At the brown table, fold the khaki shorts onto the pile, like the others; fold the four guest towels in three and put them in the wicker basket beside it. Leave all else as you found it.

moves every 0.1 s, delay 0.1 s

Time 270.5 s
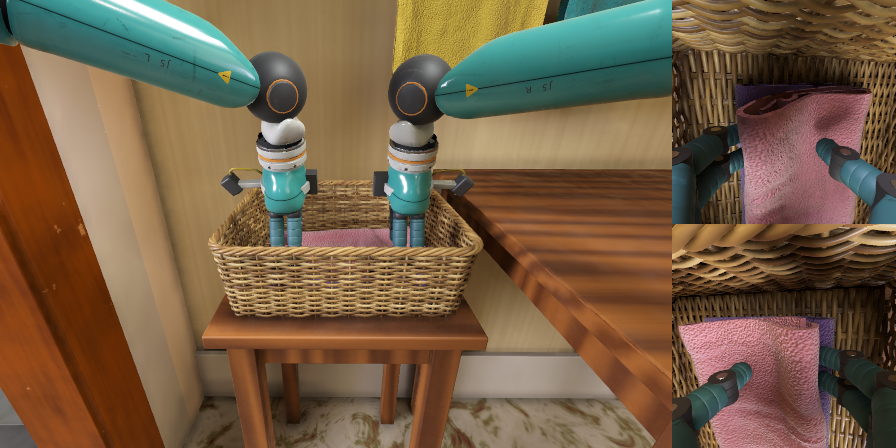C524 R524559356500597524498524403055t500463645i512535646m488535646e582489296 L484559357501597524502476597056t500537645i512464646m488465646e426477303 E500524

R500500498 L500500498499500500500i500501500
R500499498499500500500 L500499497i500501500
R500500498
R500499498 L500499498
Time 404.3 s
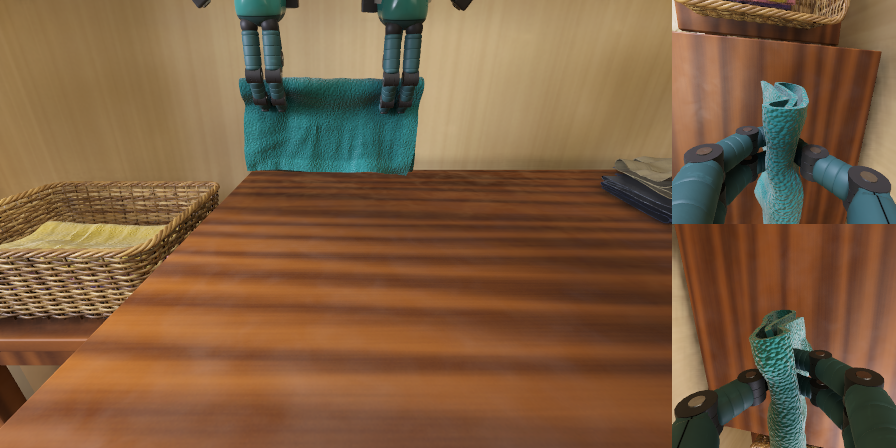C524 R519505363501597526499526403003t500489643i512509645m488510645e576462301 L479505364500597526502474597003t500510643i512491645m488490646e423461302 E500524

hold
hold
B500502500
B500505500
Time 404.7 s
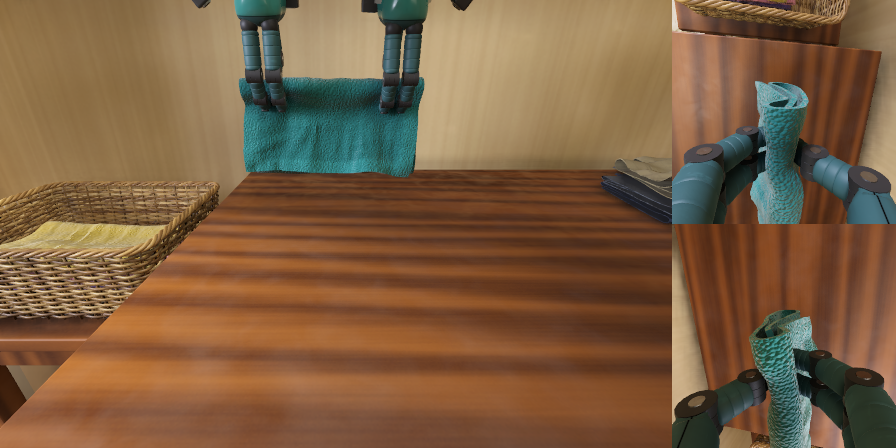C524 R519505363501597526499526403003t500489643i512509645m488510645e576462301 L479505364500597526502474597003t500510643i512491645m488490646e422461302 E500524

B500509500
B500512500
B500515500
B500518500
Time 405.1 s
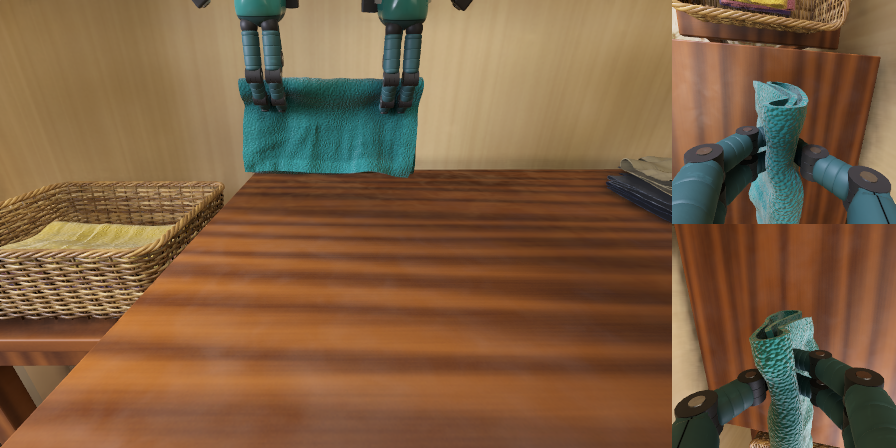C524 R519505363501597526499526403003t500489643i512509645m488510645e575462301 L479505364500597526502474597003t500510643i512491645m488490646e422461302 E500524

B500521500
B500524500
B500526500
B500529500
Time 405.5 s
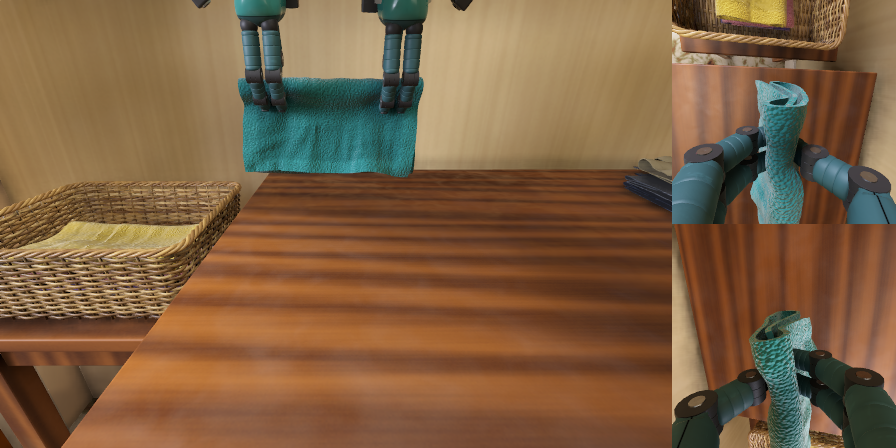C524 R519505363501597526499526403003t500489643i512509645m488510645e574462301 L479505364500597526502474597003t500510643i512491645m488490646e421461302 E500524

B500531500
B500533500
B500534501
B500536501
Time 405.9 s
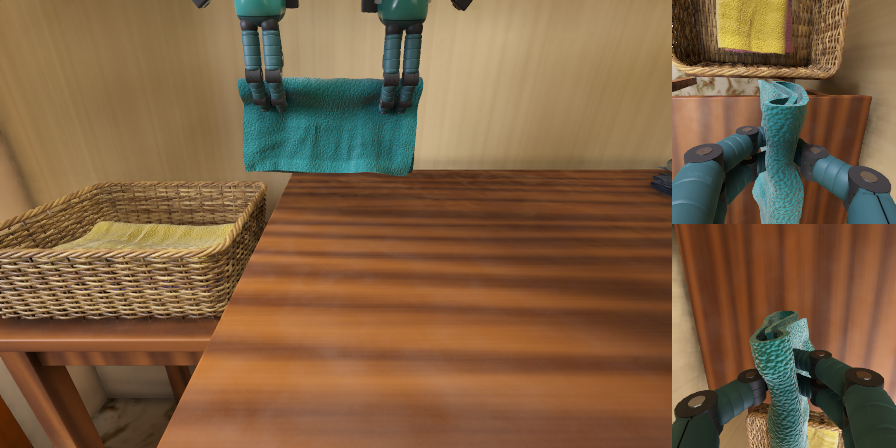C524 R519505363501597526499526403003t500489643i512509645m488510645e575462301 L479505364500597526502474597003t500510643i512491645m488490646e422461302 E500524

B500537500
B500538500
B500539500
B500539500
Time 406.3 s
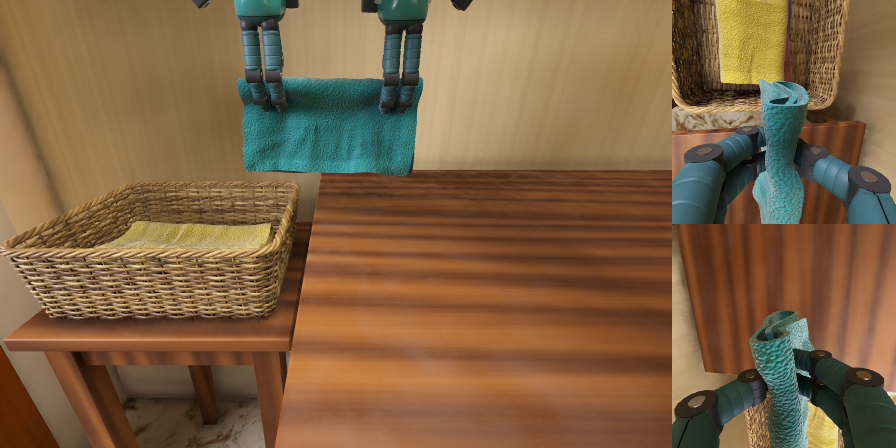C524 R519505363501597526499526403003t500489643i512509645m488510645e576462301 L479505364500597526502474597003t500510643i512491645m488490646e423461302 E500524

B500539500
B500539500
B500539500
B500539500
